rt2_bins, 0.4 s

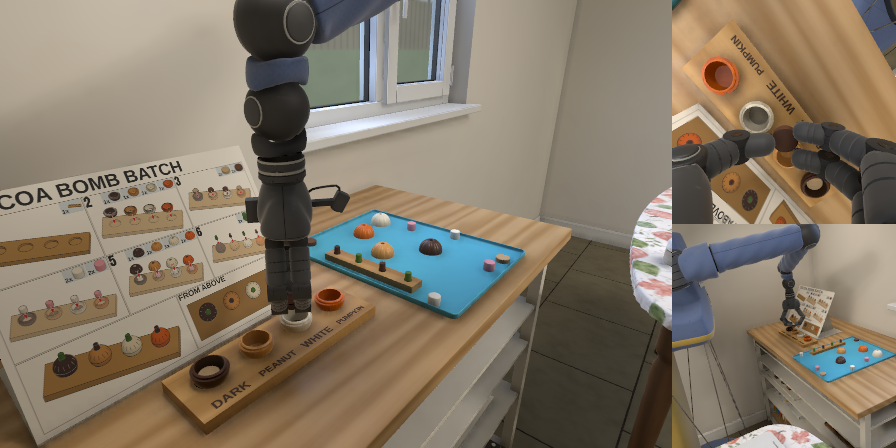R 634 202 94, 0 -1 -100, -87 49 -1, 16, tips 0 -20 159, 15 18 160, -15 19 160. Base. Camera 173 450 415, 76 -54 -37, -58 -81 -1

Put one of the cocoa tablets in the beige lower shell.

0 142 164 112 129 128 126 233 128 128 128 128 128 128 128 128 128 128 128 128
